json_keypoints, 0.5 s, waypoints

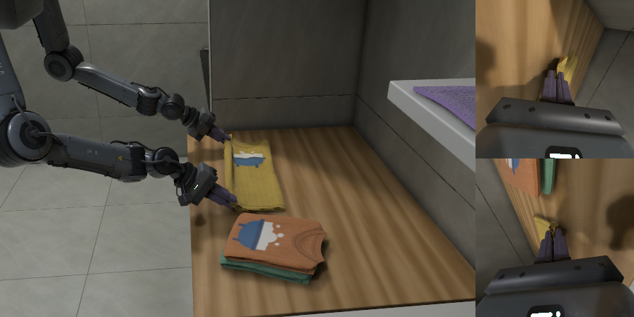R 548 -163 831, 81 0 -58, -58 0 -81, 7. L 570 226 831, 81 1 -59, 59 0 81, 6. Base. Camera 449 -1208 1484, 10 89 -45, 99 -11 0
{"right": {"points": [450.7, -163.0, 900.8, 556.1, -162.6, 841.8, 540.4, -162.6, 819.9]}, "left": {"points": [472.9, 225.5, 902.0, 577.5, 226.4, 841.9, 562.5, 226.5, 821.1]}, "base": [0.0, 0.0, 0.000]}

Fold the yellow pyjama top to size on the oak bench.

{"right": {"points": [443.4, -163.6, 896.0, 549.5, -163.1, 838.2, 533.6, -163.0, 815.6]}, "left": {"points": [465.6, 225.6, 896.0, 570.8, 226.0, 836.9, 556.6, 226.1, 816.7]}, "base": [-0.1, 0.1, 0.000]}
